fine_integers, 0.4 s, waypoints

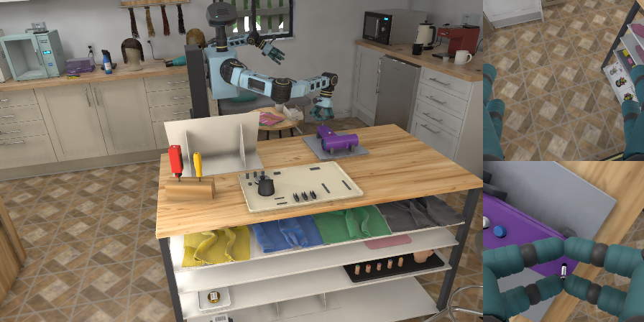R 491 -344 102, -22 -13 -97, -49 87 0, 0, tips 19 -6 108, 19 7 108, -19 7 109, -19 -8 109. L 463 277 315, 75 -25 -61, -32 -95 0, 112, tips 19 66 131, 19 -66 131, -19 -66 131, -19 66 131. Base. Camera -185 -1964 793, 13 88 -46, 98 -18 -6
49122,-34394,10151,7406,-28002,966,0,1862,-603,10812,1857,711,10819,-1857,744,10912,-1857,-782,10909,46350,27662,31505,26605,-4309,13152,11170,1857,6603,13108,1857,-6610,13104,-1857,-6611,13103,-1857,6607,13104,0,0,0

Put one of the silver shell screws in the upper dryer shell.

48922,-34389,9734,7545,-28129,1309,0,1862,-513,10778,1857,482,10760,-1857,479,10738,-1857,-525,10748,46296,27586,31578,26605,-4312,13157,11170,1857,6611,13104,1857,-6612,13102,-1857,-6611,13102,-1857,6615,13100,-29,-2,0
